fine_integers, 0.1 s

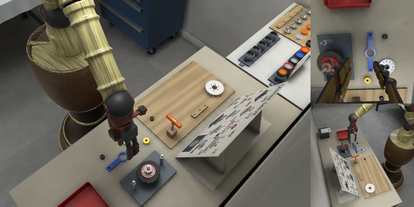R 576 -229 135, 1 -1 -100, -99 14 -1, 53. Base. Camera 908 -507 1039, -34 45 -83, 79 61 1
57577,-22857,13483,20550,-23760,140,5272,0,0,0

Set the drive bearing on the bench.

62341,-22951,15187,20552,-23762,116,4071,0,-4,0
